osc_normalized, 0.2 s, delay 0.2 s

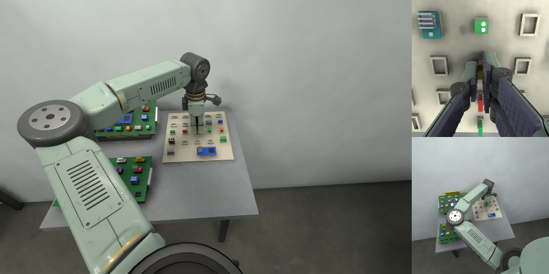R 745 -127 35, 0 0 -100, -98 21 0, 5. Base. Camera 234 -21 529, 67 -18 -72, -26 -96 0

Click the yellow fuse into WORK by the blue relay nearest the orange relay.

[0.000, 0.000, 0.043, 0.000, 0.000, 0.000, 1.00, 0.000, 0.000, 0.000]
